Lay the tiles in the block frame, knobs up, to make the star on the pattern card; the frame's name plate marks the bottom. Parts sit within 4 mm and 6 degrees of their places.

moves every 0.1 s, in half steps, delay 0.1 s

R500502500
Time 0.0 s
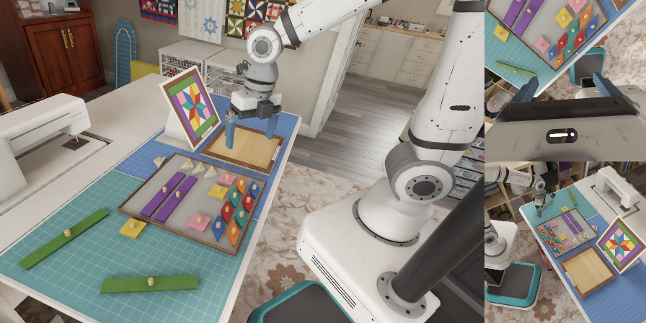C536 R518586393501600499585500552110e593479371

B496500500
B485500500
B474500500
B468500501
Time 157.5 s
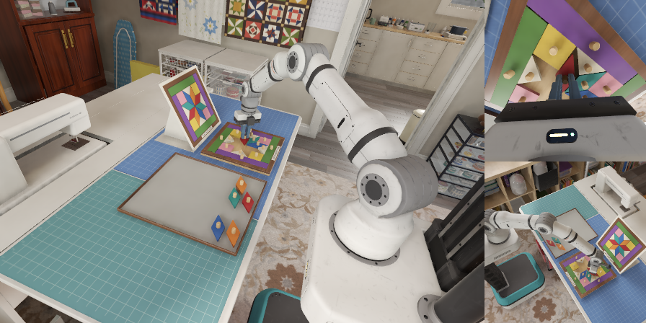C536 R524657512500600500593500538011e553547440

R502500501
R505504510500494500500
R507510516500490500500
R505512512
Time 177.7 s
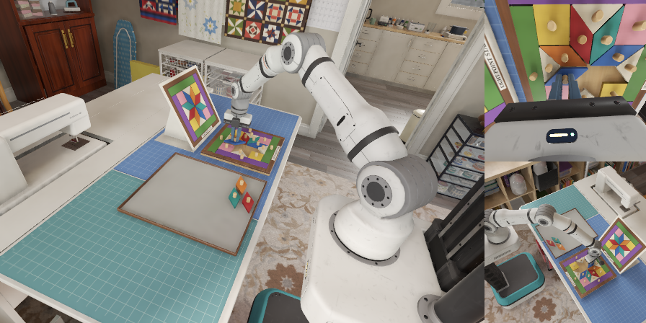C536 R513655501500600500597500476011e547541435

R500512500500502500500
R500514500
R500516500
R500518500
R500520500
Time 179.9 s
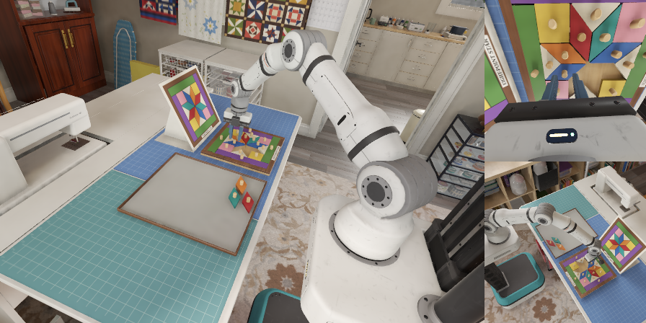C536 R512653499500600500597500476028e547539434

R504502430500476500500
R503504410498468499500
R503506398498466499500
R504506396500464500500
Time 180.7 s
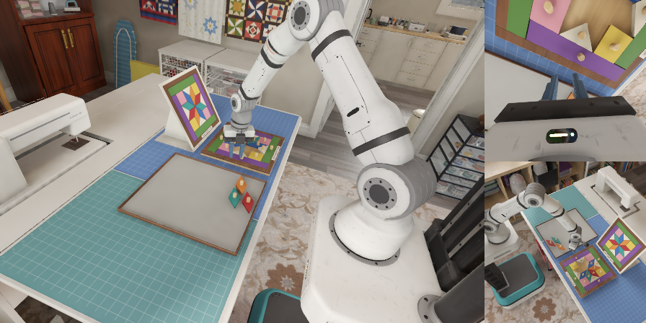C536 R514650460500600500597500523028e545517418

R504514393500464500500
R504514393498464499500
R504516396497464500500
R505518399497464500500
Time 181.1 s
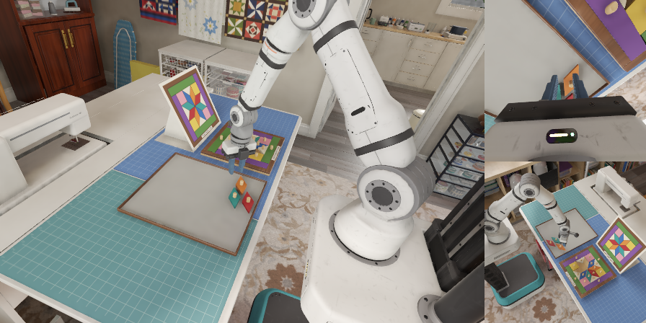C536 R515651437500600501587500548028e542509408

R504520412500470500500
R503520429500476500500
R502518452500484500500
R501518474498492499500
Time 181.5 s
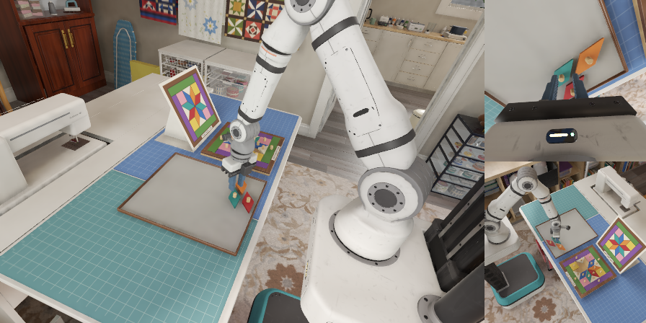C536 R516652419500600501575500566028e538506400

R501516490
hold
R500512500499500502500
hold
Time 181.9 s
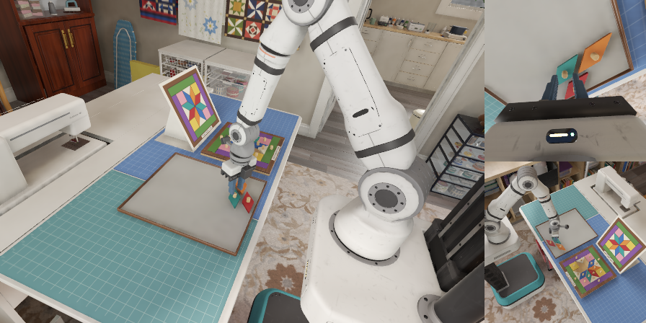C536 R516653417500600500574500567028e537506398

hold
R500522500
R500532500
R500536500
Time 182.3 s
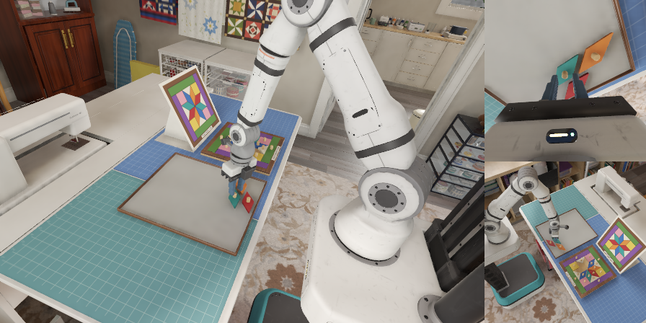C536 R516654417500600500574500567028e537507399

R498536499500500500471
R498530499
R500522500
hold
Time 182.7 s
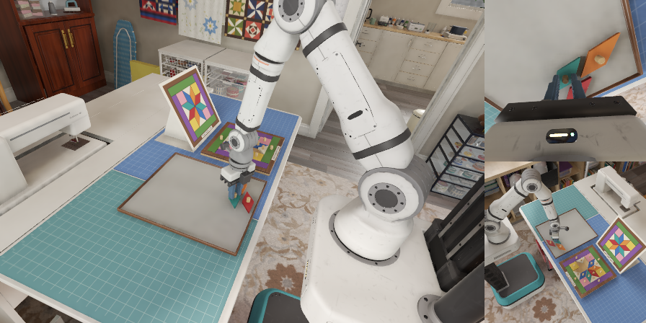C536 R515659417500600500574500567018e534511401

hold
hold
R500496500
R500478500
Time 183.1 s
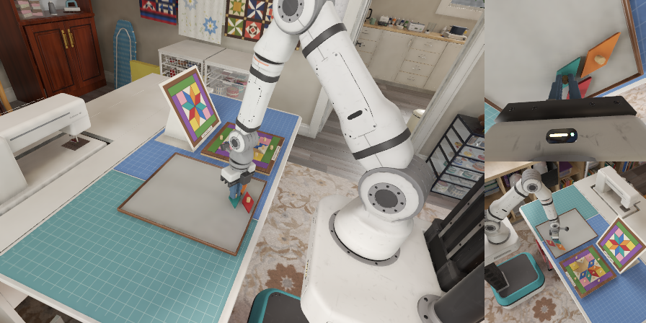C536 R516659417500600500574500567011e533511401

R502466504
R502466513500504500500
R500476534500510500500
R500488555500516500500
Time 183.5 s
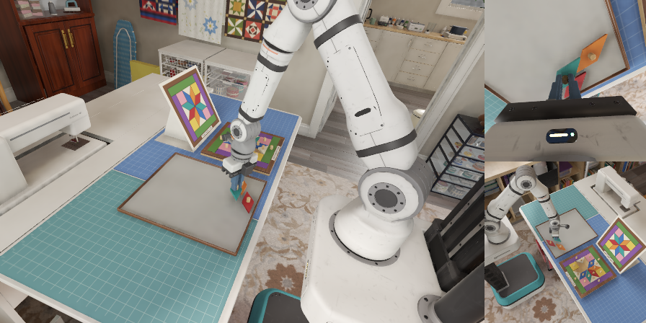C536 R516649419500600500575500566011e539505398

R502498578501522498500
R502502596501528498500
R502506606500532500500
R503508610500532500500
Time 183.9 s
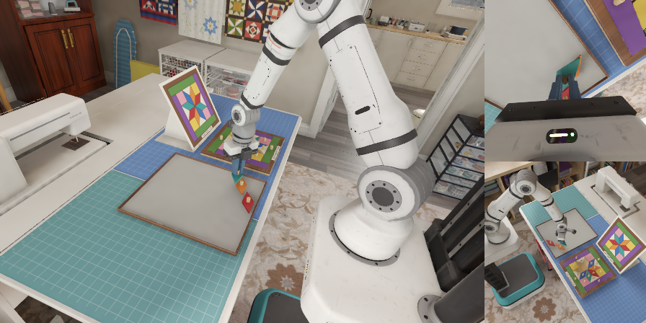C536 R516646437500600500586500551011e543505404

R505510609502532501500
R503510608503534500500
R502510609501534498500
R503512608500532500500
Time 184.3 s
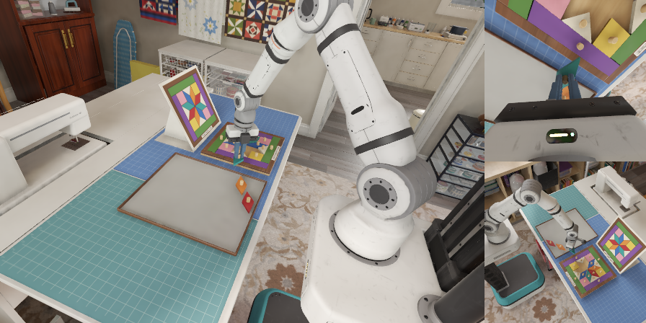C536 R516646461500600500596500528011e547512414

R503516602502530501500
R502516593502528501500
R501518582500524500500
R501522567500520500500
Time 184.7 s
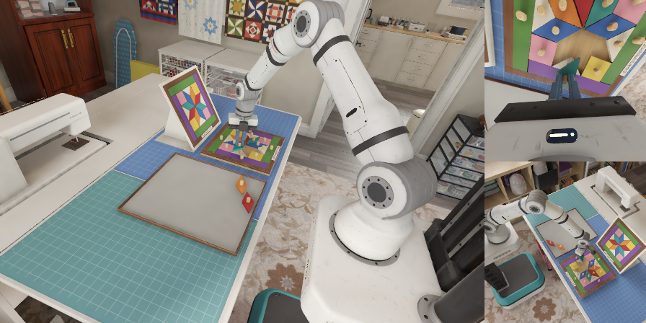C536 R517647482500600499600500506011e549521424

R501528548503514500500
R501532533503510500500
R500536518
R501538508500502500500
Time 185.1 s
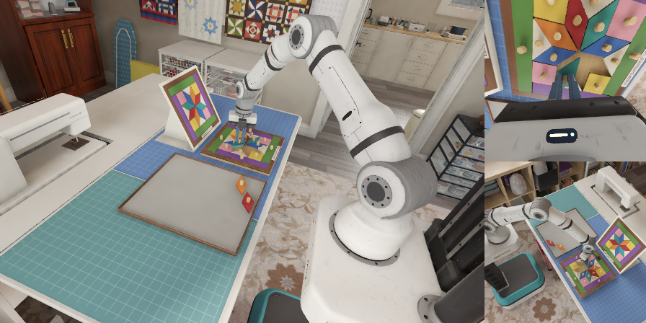C536 R517651492500600500600500496011e549530430

R500532503
R500526500
hold
hold
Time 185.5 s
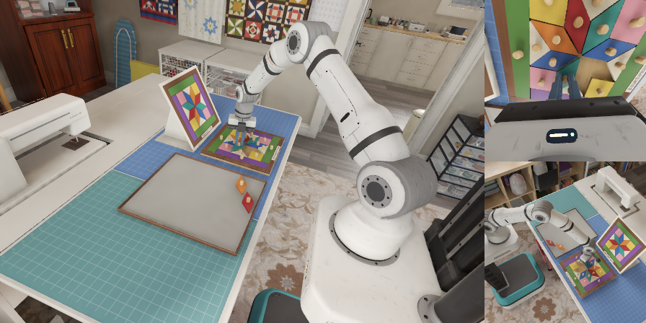C536 R517655492500600500600500496011e548533432

hold
R500512500
R500514500
R501518498
R501520498
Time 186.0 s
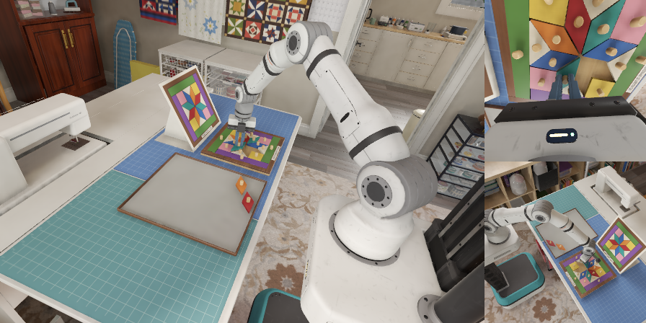C536 R517655492500600500600500496011e548533432

R500520500
R497520497
R497520497
R498518499
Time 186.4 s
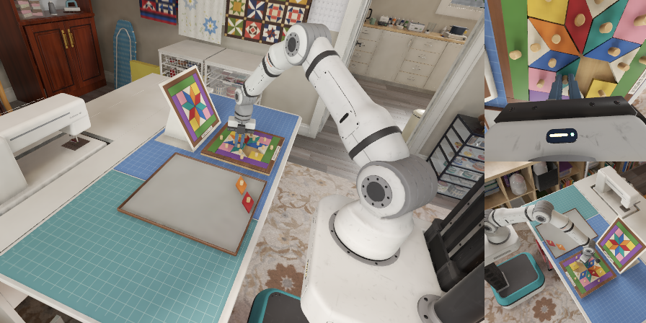C536 R517657492500600500600500496011e548535432

hold
R500512500
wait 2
R500512500500500500517
hold
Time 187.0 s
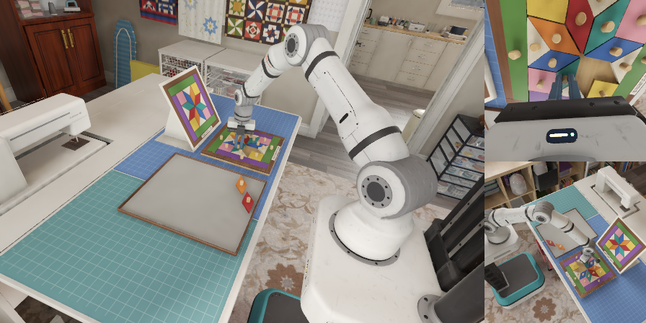C536 R517658492500600500600500496011e548535433

hold
hold
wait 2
R500504500
R500492500
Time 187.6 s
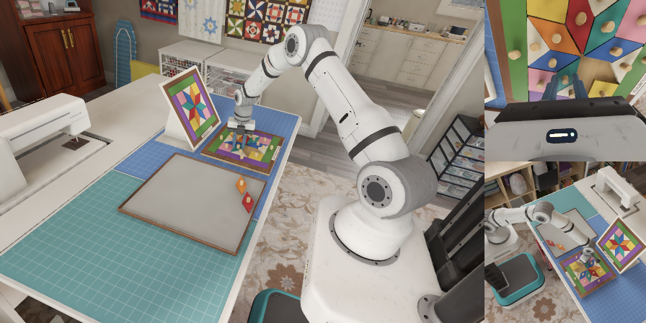C536 R517658492500600500600500496028e548535433

R501484496
R502488491
R504494480500498500500
R505498460500496500500
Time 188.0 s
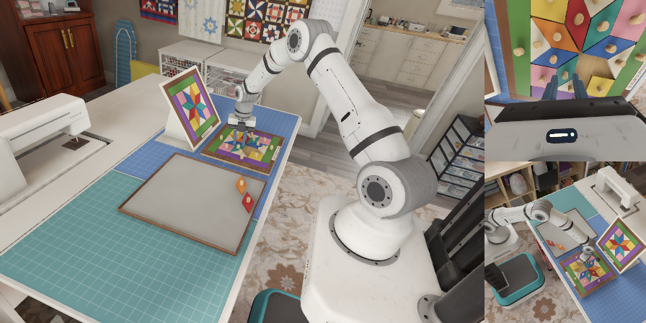C536 R517653491500600500600500496028e548531431

R508502438500492500500
R512504418500490500500
R512506405500488500500
R513508401500486500500
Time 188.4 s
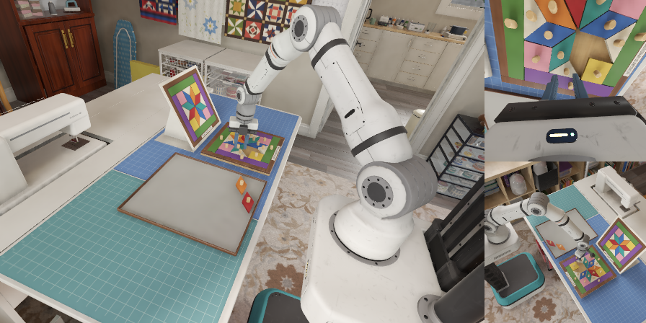C536 R518651479500600500600500501028e549523425

R513510401498486499500
R513510401497488500500
R513512401499488502500
R515512399500488500500
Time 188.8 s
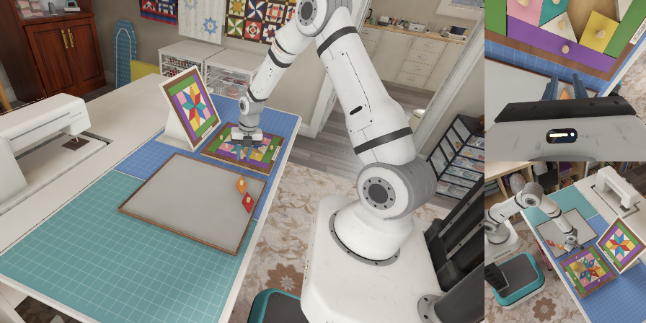C536 R521650457500600500599500511028e548513416

R515514399498488499500
R513514401498486499500
R513516401500486500500
R512518403500488500500
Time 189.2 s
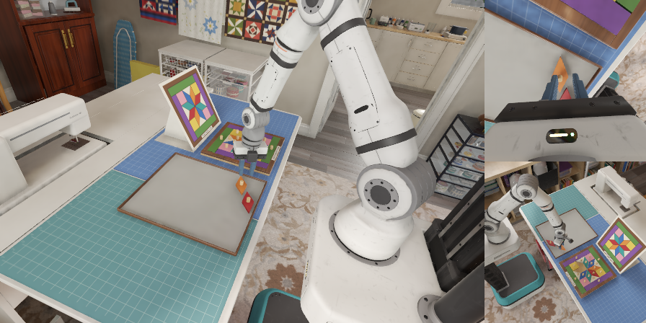C536 R524651435500600500598500521028e546507407

R511518413497490500500
R510518430497492500500
R507520451500494500500
R505518473500496500500
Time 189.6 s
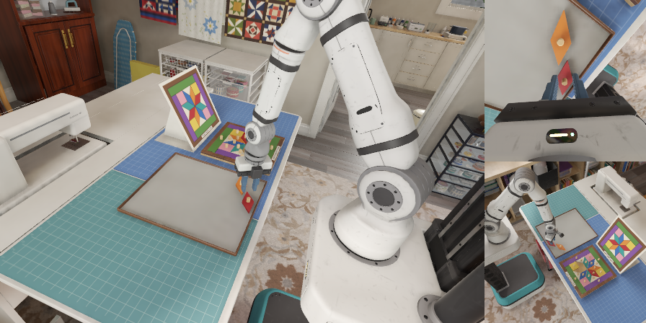C536 R527652417500600500596500528028e543504400

R502516488
hold
hold
hold
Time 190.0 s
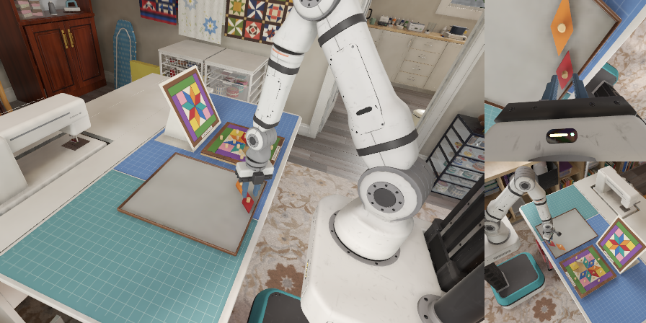C536 R527653413500600500595500530028e541504399

R500522500
R498532499
R498538499
R500536500500500500472
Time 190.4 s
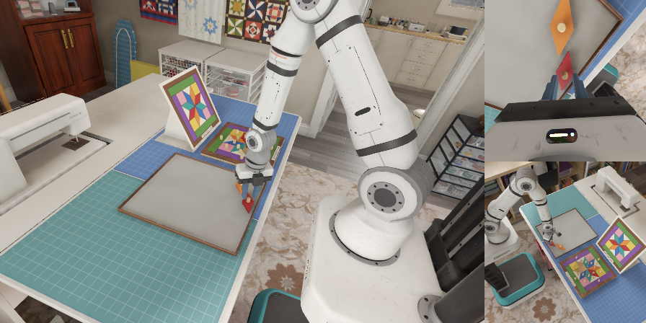C536 R527655413500600500595500530028e540506401

R500530500
R500520500
hold
R500512500
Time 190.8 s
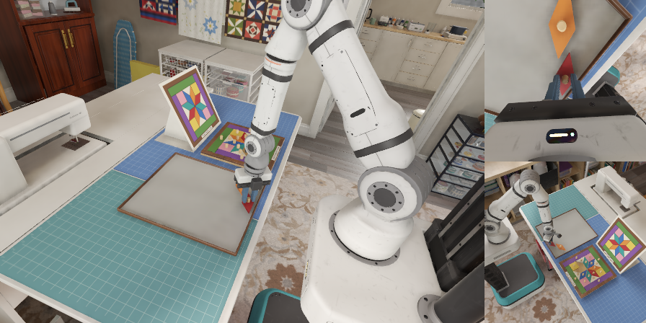C536 R527659413500600500595500530016e537509403

hold
hold
R500496500
R500478500
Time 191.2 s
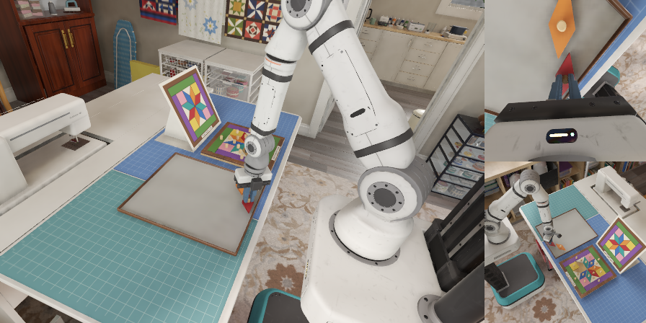C536 R527659413500600500595500530011e537509403

R502468504
R501466511
R501476533
R500488555
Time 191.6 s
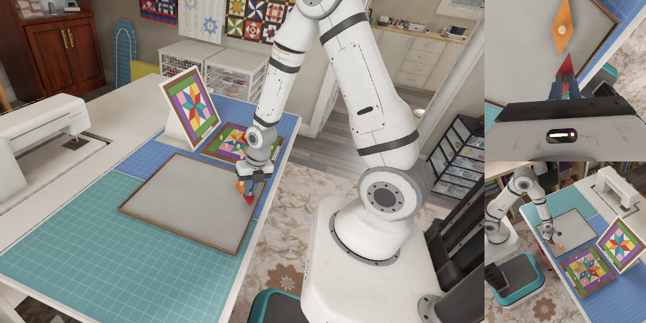C536 R527650414500600500595500530011e543502398

R498498580
R498502598
R499506607
R499508609
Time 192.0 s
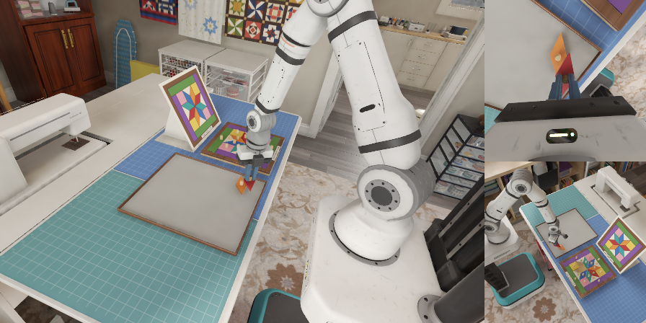C536 R527647430500600500595500530011e549502403

R498508611
R499510609
R499512609
R499514609
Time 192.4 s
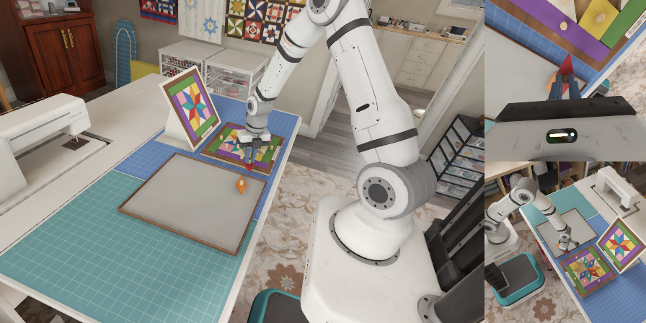C536 R527646454500600499595500530011e552508414

R499514604
R499516597
R498518582
R498522567501498498500
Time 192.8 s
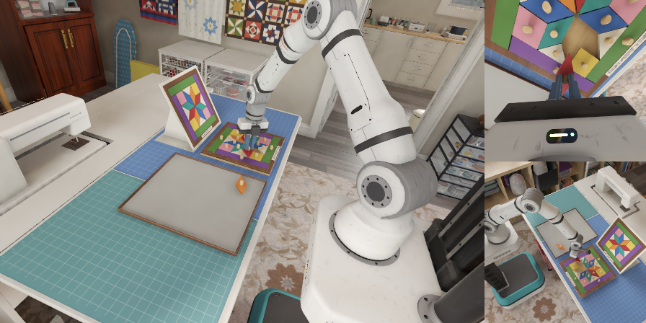C536 R526647476500600499595500530011e554517423

R498526548
R501532533
R500538518502500501500
R498538509
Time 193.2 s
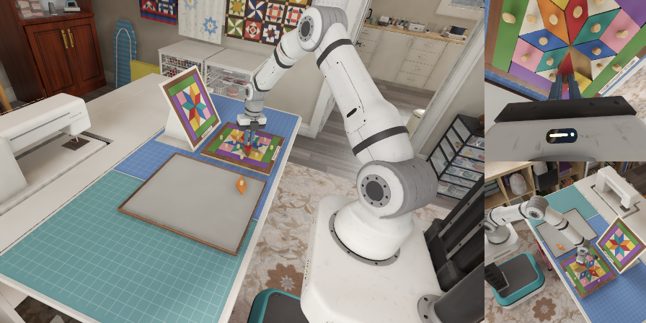C536 R526650488500600499595500531011e553525429

R499532502
R500524500
hold
hold
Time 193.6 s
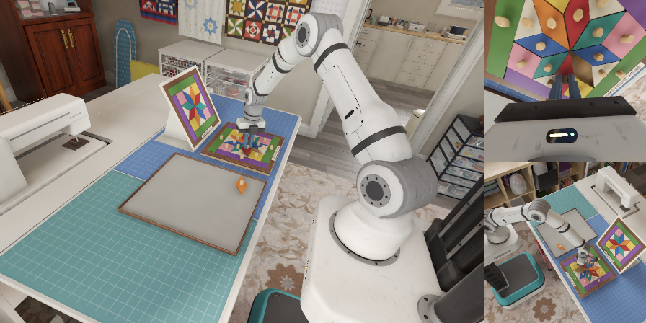C536 R526655489500600500595500531011e553528431

hold
R500512500
R501514498
R501518498
R501520498
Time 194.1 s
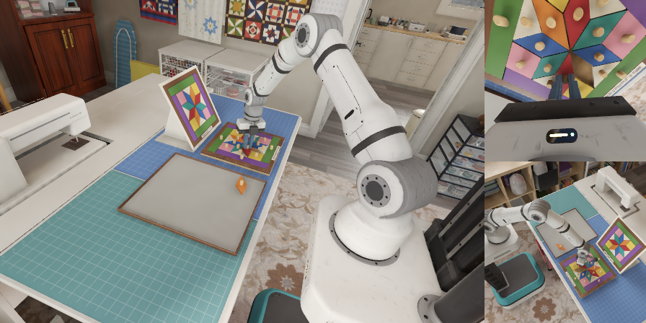C536 R526655489500600500595500531011e553529431

R500522500
R500520497500502500500
R500518497
R500516497
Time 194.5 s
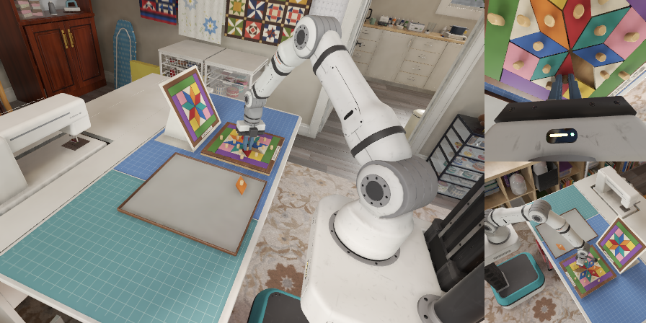C536 R526657488500600500595500530011e553530432

R498516499
R500514500
hold
hold
R500512500500500500517
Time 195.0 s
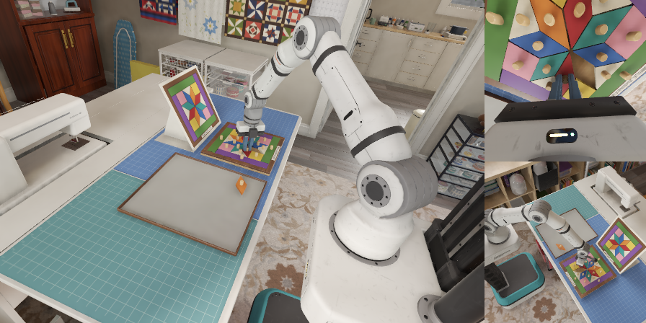C536 R526658488500600500595500530011e552530432

hold
hold
hold
hold
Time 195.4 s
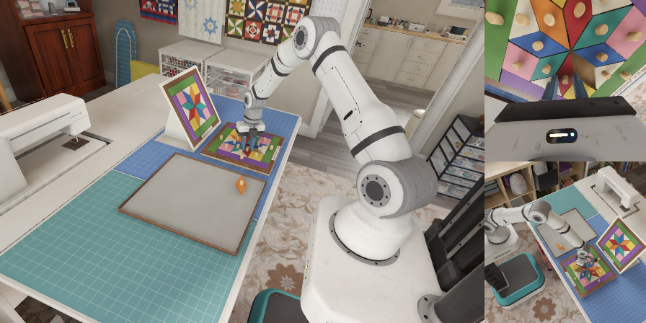C536 R526658488500600500595500530028e552530432

hold
R500504500
R500492500
R500486497
R501488493
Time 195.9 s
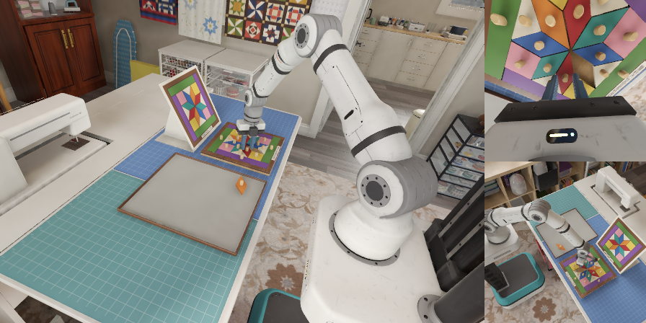C536 R526655488500600500595500530028e553529431

R498494480
R497498463
R495502441
R494506421
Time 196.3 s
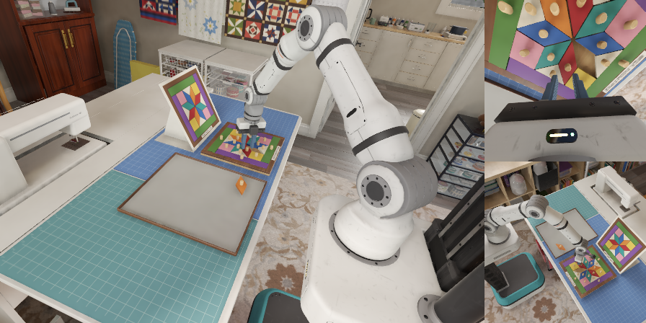C536 R526652482500600500595500530028e553524428

R493508410
R492510407
R491510406
R492512404
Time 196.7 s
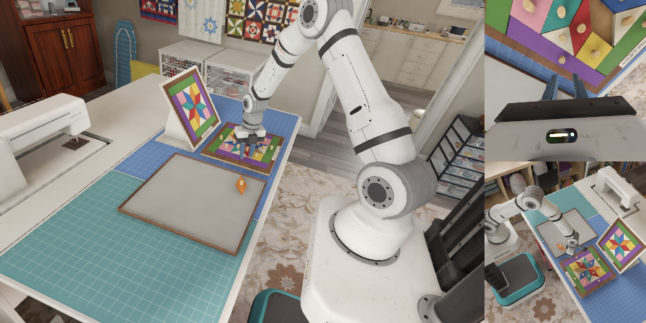C536 R524651463500600501595500530028e550516420

R491514406
R492516407
R492518417
R494520432
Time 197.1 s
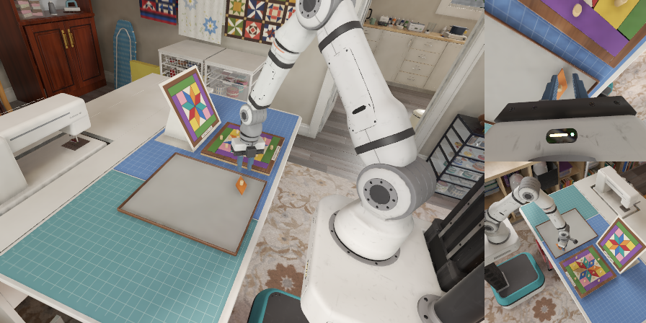C536 R522651443500600501595500530028e546510411

R496520455
R498518475
R499516489
hold
